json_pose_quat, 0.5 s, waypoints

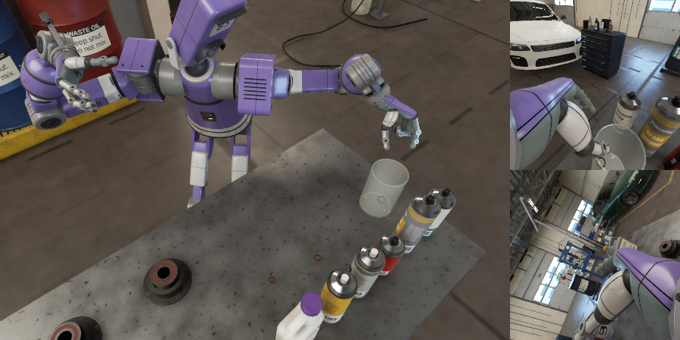R 401 -117 1401, 15 99 8, 98 -13 -18, 96, tips 15 -12 123, 21 106 124, 4 106 125, -13 107 122. L 288 598 1170, 57 10 -81, 19 -98 0, 36, tips 15 -12 125, 15 -83 125, 7 -44 74, -10 -40 66. Camera 984 292 1843, -64 -8 -77, -12 99 0
{"right": {"position": [0.401, -0.117, 1.401], "rotation": [0.527, -0.550, -0.394, -0.513], "gripper": 0.096, "thumb": [0.015, -0.012, 0.123], "index": [0.021, 0.106, 0.124], "middle": [0.004, 0.106, 0.125], "ring": [-0.013, 0.107, 0.122]}, "left": {"position": [0.288, 0.598, 1.170], "rotation": [0.026, -0.948, -0.090, -0.304], "gripper": 0.036, "thumb": [0.015, -0.012, 0.125], "index": [0.015, -0.083, 0.125], "middle": [0.007, -0.044, 0.074], "ring": [-0.010, -0.040, 0.066]}}

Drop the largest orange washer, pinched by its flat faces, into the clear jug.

{"right": {"rotation": [0.527, -0.551, -0.394, -0.514]}, "left": {"position": [0.213, 0.623, 1.193], "rotation": [0.027, -0.948, -0.090, -0.303], "gripper": 0.049, "thumb": [0.015, -0.003, 0.124], "index": [0.015, -0.091, 0.125], "middle": [0.007, -0.044, 0.073]}}
